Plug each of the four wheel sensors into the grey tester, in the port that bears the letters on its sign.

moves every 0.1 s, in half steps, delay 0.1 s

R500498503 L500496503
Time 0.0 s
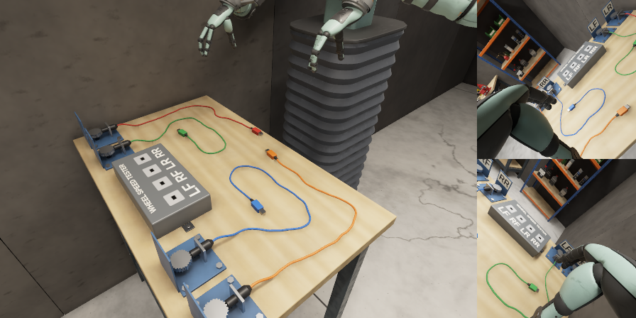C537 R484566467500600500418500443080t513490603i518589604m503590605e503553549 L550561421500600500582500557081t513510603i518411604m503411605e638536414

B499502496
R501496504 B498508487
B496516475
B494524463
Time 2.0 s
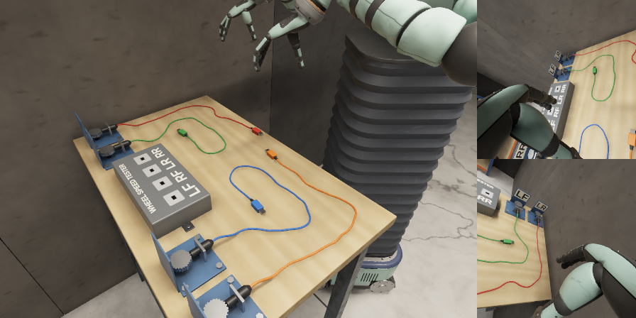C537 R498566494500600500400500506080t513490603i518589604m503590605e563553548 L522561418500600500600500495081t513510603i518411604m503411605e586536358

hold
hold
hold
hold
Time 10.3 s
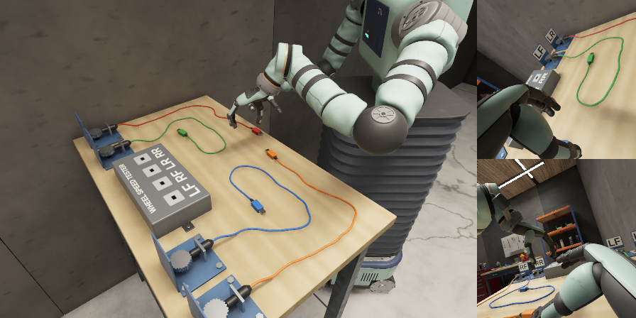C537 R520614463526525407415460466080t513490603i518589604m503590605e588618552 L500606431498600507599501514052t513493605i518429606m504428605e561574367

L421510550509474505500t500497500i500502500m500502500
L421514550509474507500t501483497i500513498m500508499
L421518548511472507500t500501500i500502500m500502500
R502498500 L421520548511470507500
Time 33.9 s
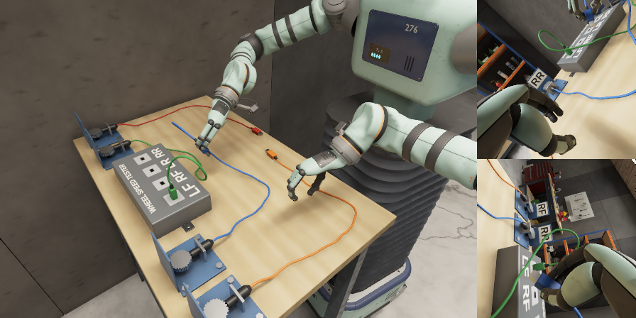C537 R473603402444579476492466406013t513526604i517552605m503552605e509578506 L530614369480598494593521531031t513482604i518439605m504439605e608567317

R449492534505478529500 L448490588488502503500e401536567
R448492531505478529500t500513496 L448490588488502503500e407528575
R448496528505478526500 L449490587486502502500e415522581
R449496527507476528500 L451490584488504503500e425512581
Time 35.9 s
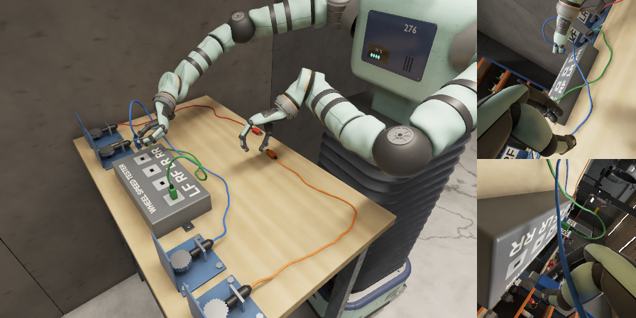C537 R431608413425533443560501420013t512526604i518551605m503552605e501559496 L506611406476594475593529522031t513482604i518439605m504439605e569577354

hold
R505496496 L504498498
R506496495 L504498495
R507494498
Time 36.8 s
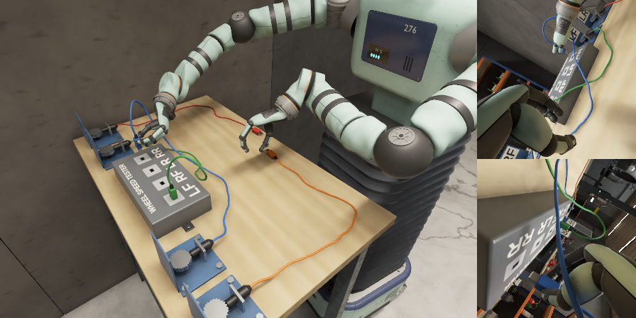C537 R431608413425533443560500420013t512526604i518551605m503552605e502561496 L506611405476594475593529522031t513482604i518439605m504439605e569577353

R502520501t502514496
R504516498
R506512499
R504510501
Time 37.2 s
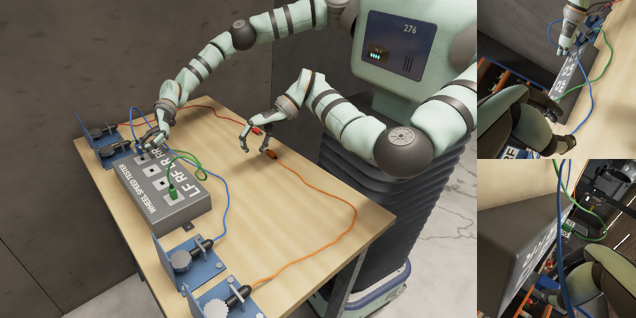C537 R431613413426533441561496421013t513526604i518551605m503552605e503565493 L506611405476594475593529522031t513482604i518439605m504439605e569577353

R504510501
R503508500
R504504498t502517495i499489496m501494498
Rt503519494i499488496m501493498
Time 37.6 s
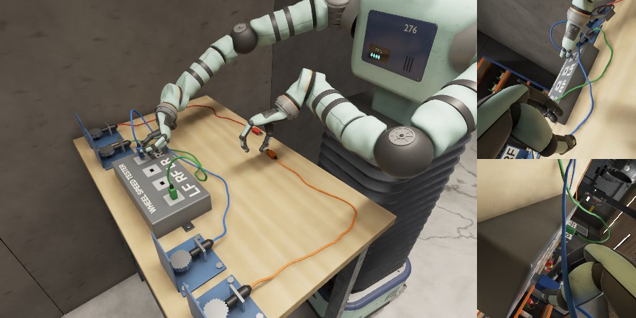C537 R431615413426532441561496421013t512526604i518551605m503552605e503567492 L507611406476594475593529522031t513482604i518439605m504439605e569577353

R503502500t503521492i499487495m501492497
R502502501500500500500t504522492i499486495
hold
Ri500485494
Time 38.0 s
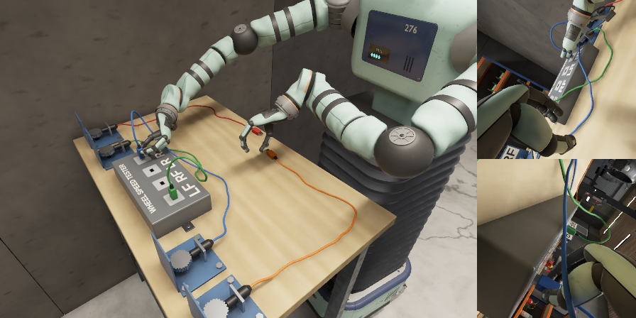C537 R431616413426532441561496421012t511526604i517551605m504552605e503567492 L506611405476594475593529522031t513482604i518439605m504439605e569577353

hold
Rt504527489i500482493m500489496
R502500501t507539478i498474486m500484493
R500502503t508543472i497470483m500482491
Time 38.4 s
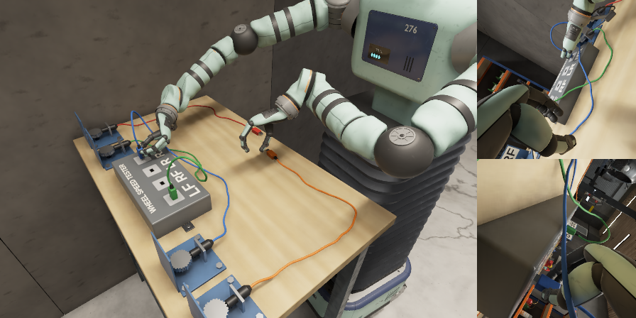C537 R431616413426532441561496421012t512526604i520550605m504552606e503567491 L507611405476594475593529522031t513482604i518439605m504439605e569577353

R499504504
R499504504t508543471i498469482
R498504506i498469482m500481491
R497508508
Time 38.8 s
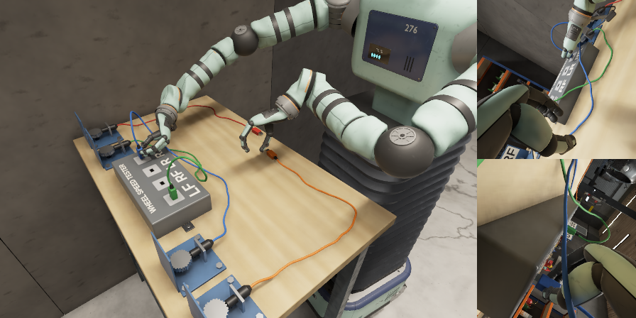C537 R431616413426532441561495421011t511528604i517551606m504552606e503568491 L507611405476594475593529522031t513482604i518439605m504439605e569577353

R493512510
R490518513
R488522516
R485526516
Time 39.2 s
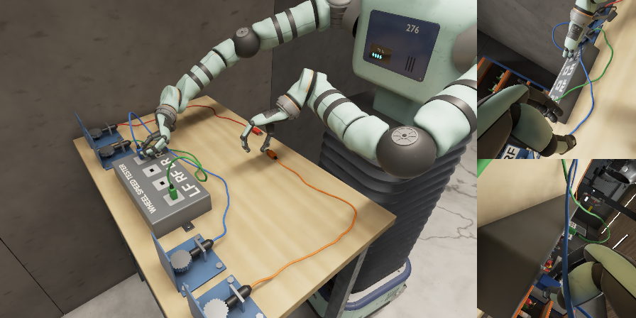C537 R430617414426532440561495421011t511529604i518552606m505553606e504570487 L507610405476594475593530523031t513482604i518439605m504439605e569577353

R486520515t508542472i498466481m499479490
R487520513
R489522511
R488522509
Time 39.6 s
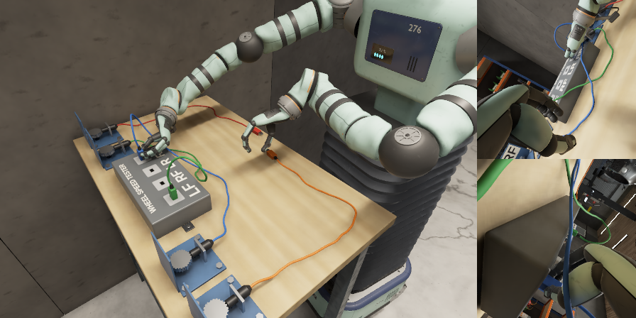C537 R430618414426531440562494422011t510530603i517553606m505554607e505572484 L508610405476594475593530523031t513482604i518439605m504439605e569577353

R490522507
R491522506
hold
R491520506
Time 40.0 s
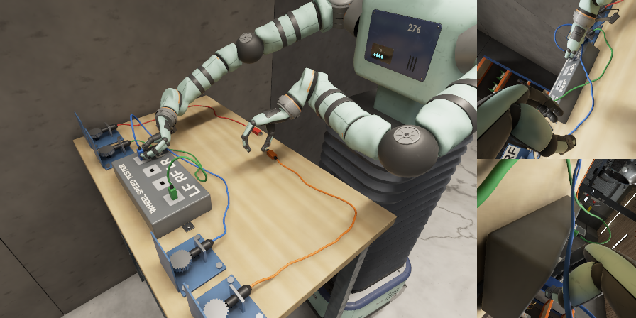C537 R430619414426531440562494421011t509530603i517553606m505554607e505572484 L508610405476594475593530522031t513482604i518439605m504439605e569577353

hold
hold
R498506503t510537477i499468483m499480490 Lt499506500i500494500m500494500
R502494501t507520491i500482492m499490494
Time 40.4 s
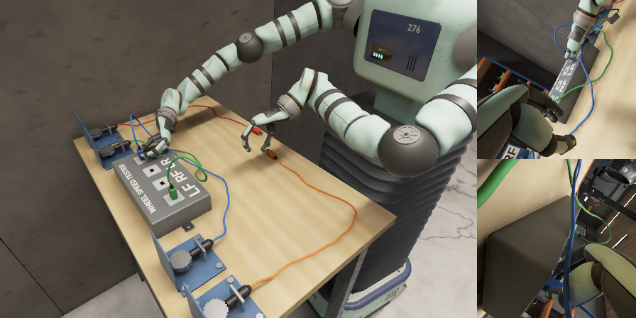C537 R430619414426531440561494421011t508530603i517553606m505554607e505572484 L508610405476594475593530522031t513482604i518439605m504439605e569577353

R502494501t504497500i500501498m500502498
Rt504489501i500508499m501507499
Rt504487501i500508499m501507499
Ri500507500m500506499 L508496503502500501500
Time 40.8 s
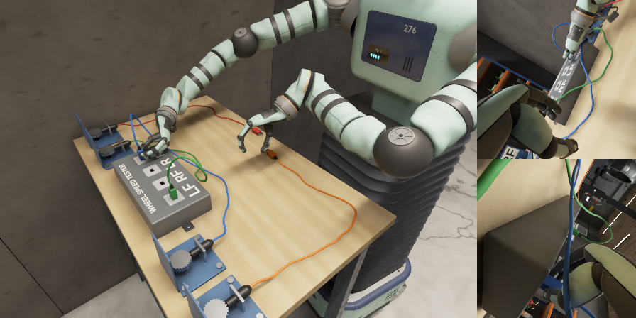C537 R430618414426532441561495421017t511527603i517556605m503557606e504569490 L506611405476594475593529522042t512488604i518433605m504433605e569577353

R507494500t500495500i500503500m500502499 L519498517511496499500
R509492502t499500500i500500501m500500501 L534500531522492497500
R518478506i500499500 L539504538529490495500e513532513
R531464511m500499500 L540508536532490494500e514532511
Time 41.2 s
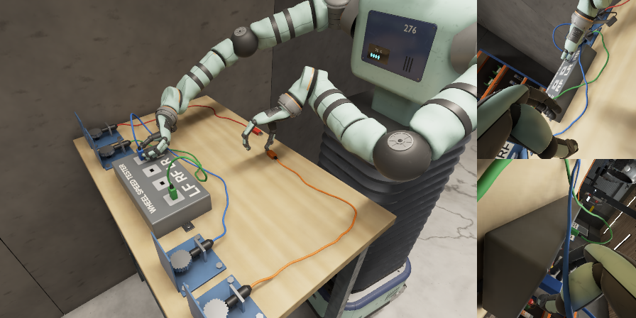C537 R431617414426532441561496421032t513517604i518562605m504561605e503567494 L511611411479597486592525529042t512488604i518433605m504433605e571583355

R551456519i500499500m500499500 L539514535531490496500e518534509
R569452525 L536518532531490496500e521534509
R583456536 L531524529532488494500e525530504
R588466542500500497500 L527530523532490494500e526530499
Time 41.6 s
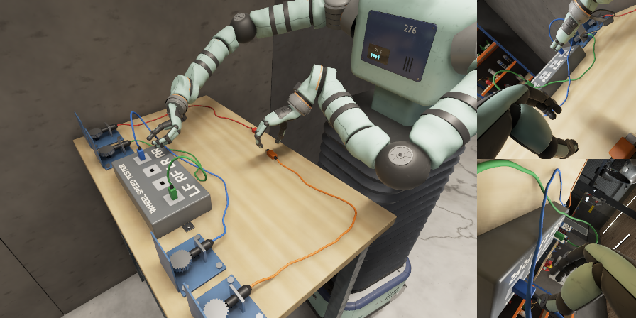C537 R441609418425532442560496420030t512518604i518561605m504561605e504561509 L518615418482598505591514540042t512488604i518433605m504433605e575589357

R574474542499506489500 L525534519528492496500e525528497
R556484535497514478500 L522534514522492497500e522524497
R546490532496520472500 L512520507514496498500
R540494533496522469500
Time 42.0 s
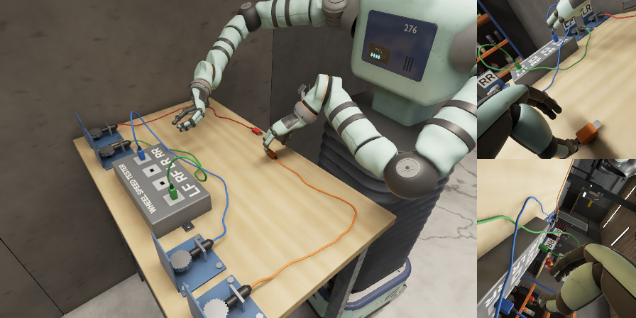C537 R458604428425541448552489416030t512518604i518560605m504560606e512559530 L523623424485595526587501548042t512488604i518433605m504433605e581596356

R536496535496520469500
R533498536496520472500
R532498534496522472500
R527500533496522469500
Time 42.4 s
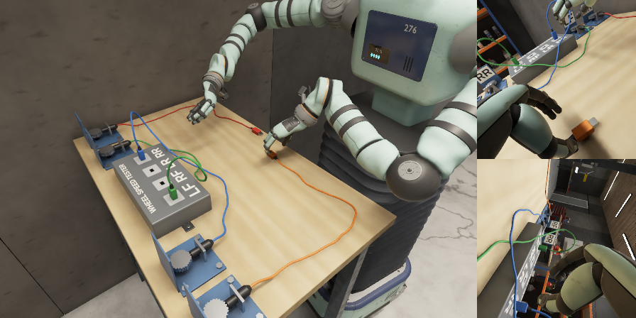C537 R465604437428556459534476409030t512518604i518560605m504560606e519563540 L523623424485595527588500548042t512488604i518433605m504433605e581596356

R523504533496520469500
R520504530497520470500
R515506529497522470500
R512506527496522472500
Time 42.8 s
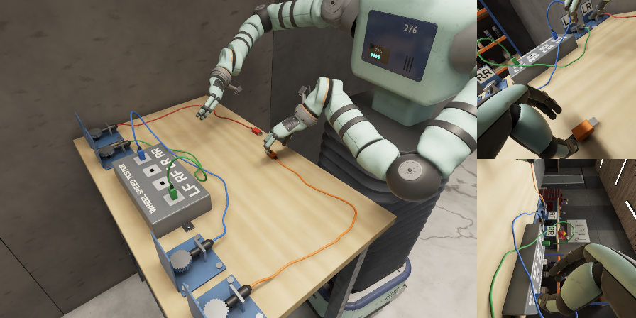C537 R470606445438572468511468406030t512518604i518560605m504560606e524564545 L523623424485595527588500548042t512488604i518433605m504433605e581596356

R511506521496522472500
R509506517497522470500
R506506515497520470500
R503506512497520470500
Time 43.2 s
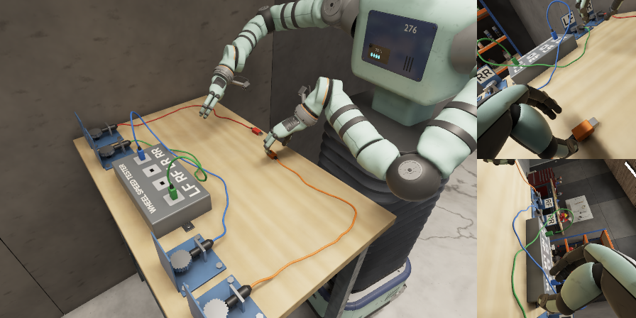C537 R472608449449582475490466407030t512518604i518560605m504560606e526565547 L523623424485595527588500548042t512488604i518433605m504433605e581596356

R502506507497522470500
R500504503498520473500
R502500501499512484500
R503498500499504494500
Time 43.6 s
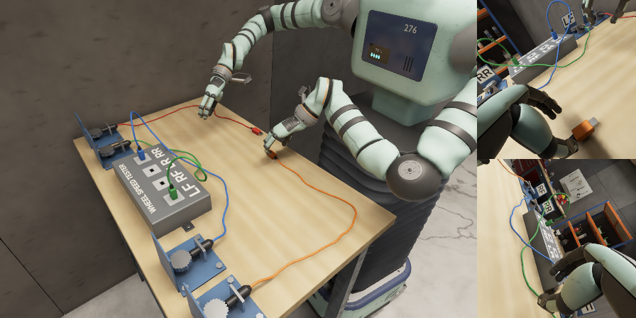C537 R472611452467592480467469411030t512518604i518560605m504560606e525565546 L523623424485595527588500548042t512488604i518433605m504433605e581596356

hold
hold
L496516515501496498500t500497500i500502500m500503500
L492536527501492498500t500494500i500505500m500505500
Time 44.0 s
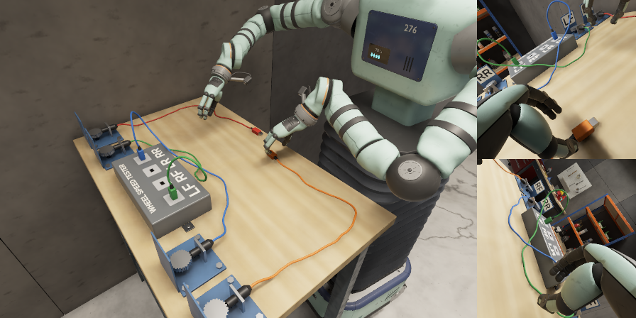C537 R472611452468592480466469411030t512518604i518560605m504560606e525565546 L523624424485595527587500549042t512488604i518433605m504433605e581596358

L495540519m500505500
L500534507i500504500m500505500
L503520500t500496500i500504500m500505500
Li500504500m500505500
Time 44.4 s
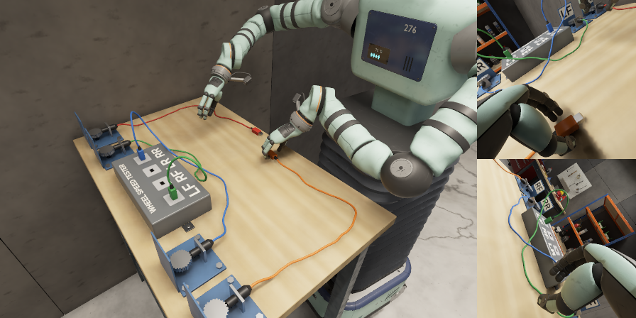C537 R472611452468592480466469411030t512518604i518560605m504560606e525565546 L522632428485595526586500551031t513483604i518438605m504439605e581599361

Lt500497500i500504500m500505500
L503500500t500497500i500504500m499505500
Lt500497500i500504500m499505500
Lt500496500i500504500m500505500
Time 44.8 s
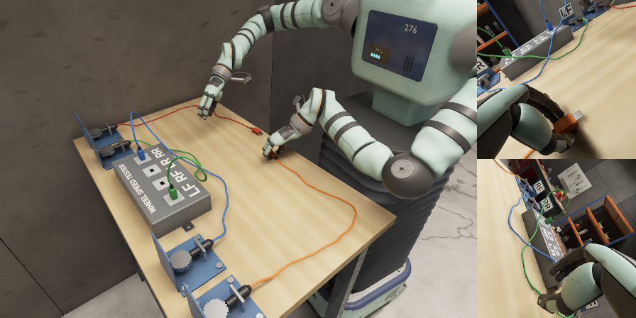C537 R472611451468592480466469411030t512518604i518560605m504560606e525565546 L522632428484595526586500551023t513479604i518443605m504444605e581599361

Lt500496500i500504500m500505500
Lt500496500i500504500m500505500
Lt500496500i500504500m500504500
Lt500501500i500504500m500499500
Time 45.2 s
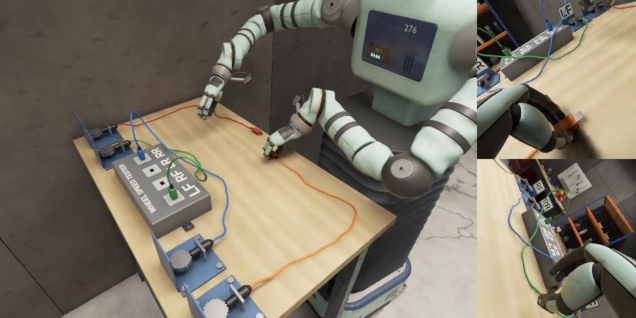C537 R472611451468592480466469411030t512518604i518560605m504560606e525565546 L522632428484595526586500551016t513476605i518448605m503448605e581599361

Lt500496499i500502500m500501500
Lt501487496i500506497m500504498
Lt502479493i499510496m500506498
Lt502478492i499512495m500507497
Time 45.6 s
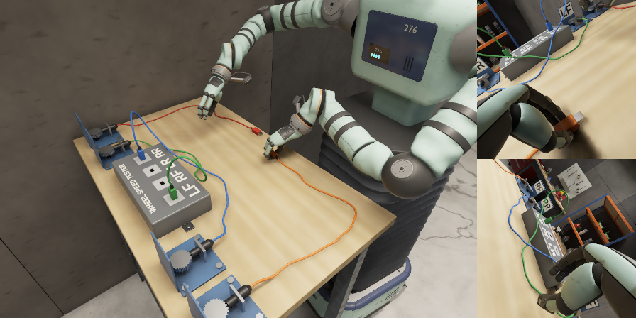C537 R472611452468592480466469411030t512518604i518560605m504560606e525565546 L522632428484595526586500551015t513476604i518449605m504448605e581599361

Lm500508497
Li500513495
L503496500500500500500t502481493
L501478498492506501500e486486502
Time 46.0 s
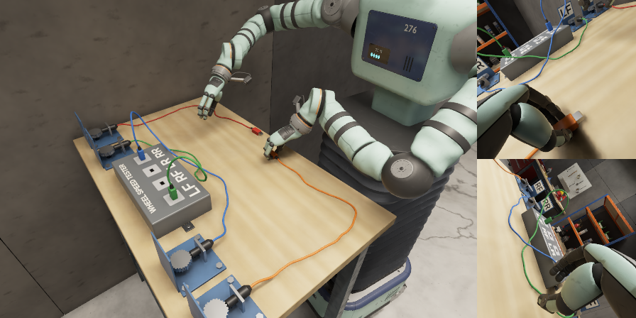C537 R472611452468592480466469411030t512518604i518560605m504560606e525565546 L522632428484595526586500551013t513474604i518449605m503449605e581599361

L498458499482512504500t501484494i499511496m501506497e476476502
L494450498475516506500t501487496i499509497m501505498e471472505
L488452496472518507500
L483456492471518505500
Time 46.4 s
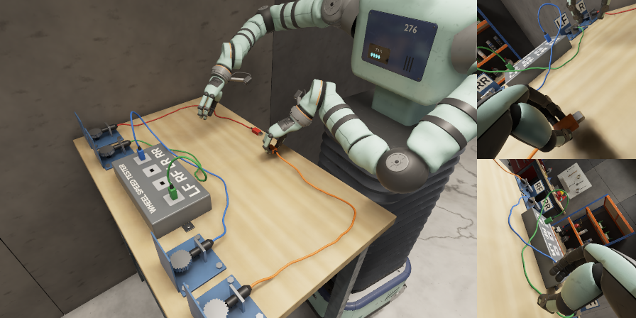C537 R472611451468592480466469411030t512518604i518560605m504560606e525565546 L521626427484597516590508544013t513474604i518449605m504449605e577595362

L480458490471520505500t501486496
L476462489471520508500
L473464487471520508500
L471466485471520505500e472450494
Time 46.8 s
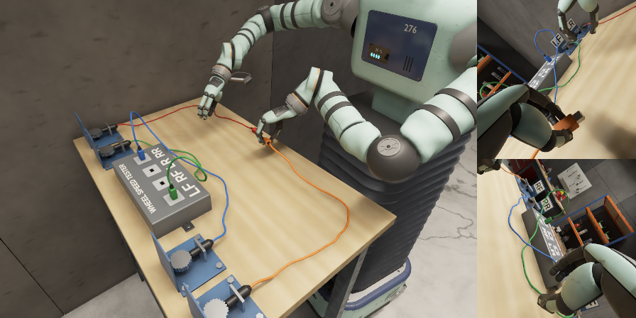C537 R472611452468592480466469411030t512518604i518560605m504560606e525565546 L515616424479598494595522524013t513475604i518449605m504449605e569585362

L468468483471518505500e472446494
L465470480471518508500
L463474479471520508500
L459476478471520505500
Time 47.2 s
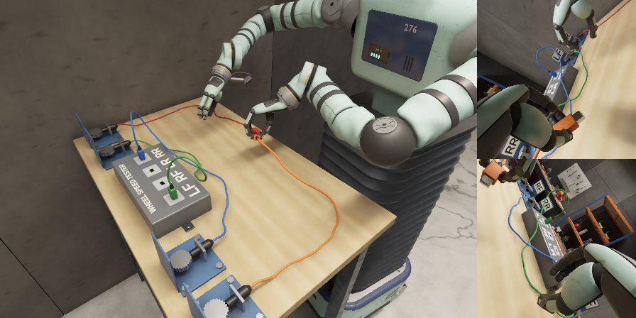C537 R472611452468592480466469411030t512518604i518560605m504560606e525565546 L507610421473594478596529507013t513475604i518449605m504449605e565576360

L457478477471520505500
L455478476472520507500
L457482474472520507500e486452495
L455484473471520508500t501485495m500506498e487452497
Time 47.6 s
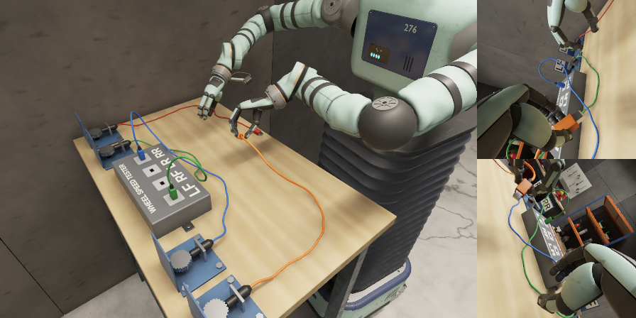C537 R472611451468592480466469411030t512518604i518560605m504560606e525565546 L497606415465586462594532485013t513475604i518449605m504449605e562566359

L452486474472520507500t501483494i500510496
L452490474471520505500t502481493i499512495m500507497
L453492472471520505500t502480492
L453492472472520507500
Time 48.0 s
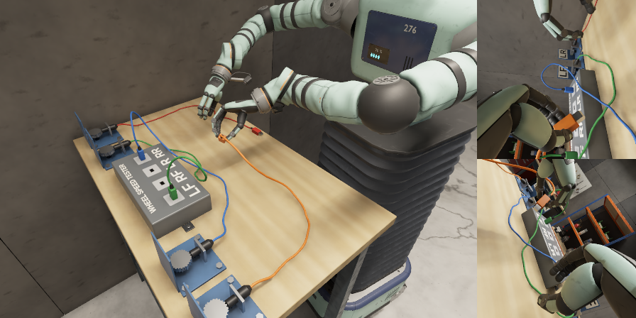C537 R472611451468592480466469411030t512518604i518560605m504560606e525565546 L484603408453572449587530461013t513474604i517449605m504449605e559555358

L453494469471520508500e494472508
L453498469471520508500e493476512
L455500470472518507500e493484512
L456502472471518505500
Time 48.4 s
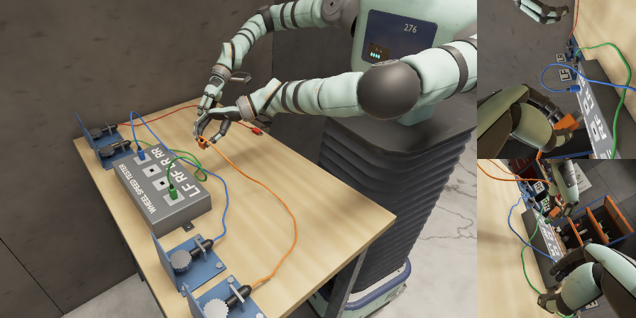C537 R472611452467592480466469411030t512518604i518560605m504560606e525565546 L472602401441556442578523442012t514474604i517448605m504449605e558550360

L456504472471520505500
L459506471472520507500t500481493i500513495
L462508471472520507500
L463510472471520505500
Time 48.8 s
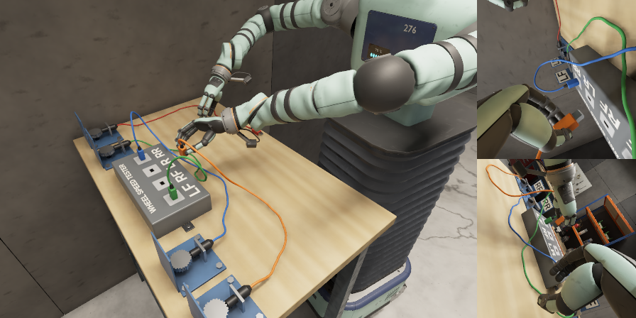C537 R472611451468592480466469411030t512518604i518560605m504560606e525565546 L461604395430540441568511427012t514474604i517448605m504449605e557551363

L465512473472518507500
L467514474484512505500e495522526
L470514477493506502500
L481508483
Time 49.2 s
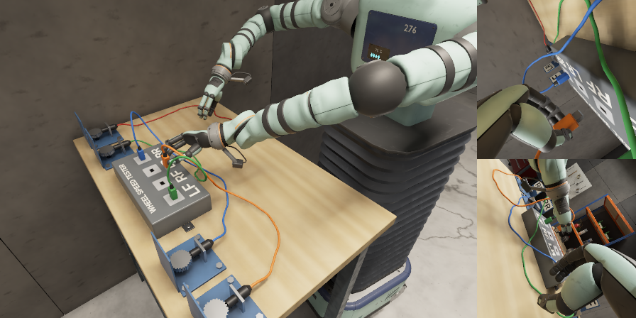C537 R472611451468592480466469411030t512518604i518560605m504560606e525565546 L453607390422528443559501419012t513474604i517448605m504449605e556554366

L493502492
Lt499488496i501509497m500505498
L504496498
L504496498t499487496
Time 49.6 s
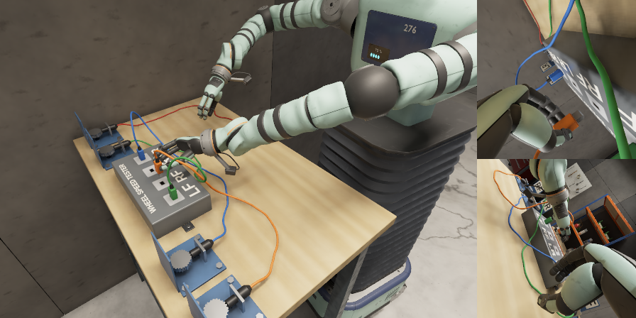C537 R472611452468592480466469411030t512518604i518560605m504560606e525565546 L450608388422527444559501419013t513474604i518448605m504449605e556557369

hold
hold
hold
L503506500498502499500
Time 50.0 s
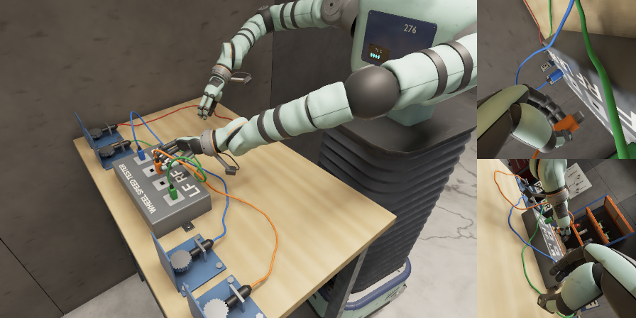C537 R472611452468592480466469411030t512518604i518560605m504560606e525565546 L450608388422527444559501419013t512475604i518449605m504449605e556557369

L502516497497504498500
L502516497
L503514500
L504512501
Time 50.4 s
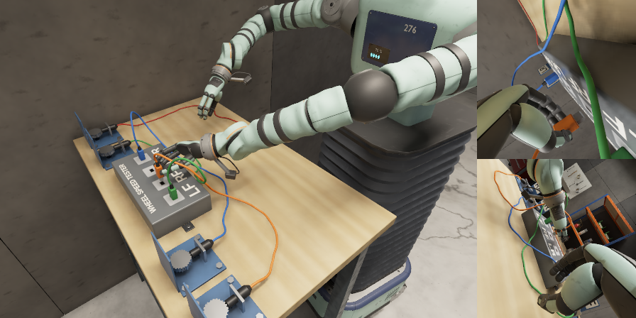C537 R472611451468592480466469411030t512518604i518560605m504560606e525565546 L450612387421527445557499418013t512475604i518449605m504449605e556560370

L506510499
L504508498
L503508500
L503506500t502485495m500506497
